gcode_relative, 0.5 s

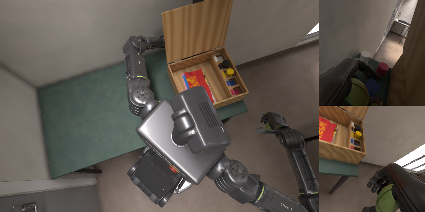R 391 -248 213, 0 0 -100, 86 51 0, 38, tips 8 6 124, 21 62 125, 4 57 125, -12 58 122, -28 59 109. L 589 320 67, 11 -80 -59, -99 -14 1, 55, tips 15 -12 124, 23 -82 125, 6 -83 125, -10 -41 66, -21 -39 60. Base. Camera -105 -41 1194, 22 24 -95, 66 -75 -3

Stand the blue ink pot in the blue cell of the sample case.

T2 G91 G1 X1.0 Y1.1 Z-8.5 A0.0 B0.0 C0.0 S55.3
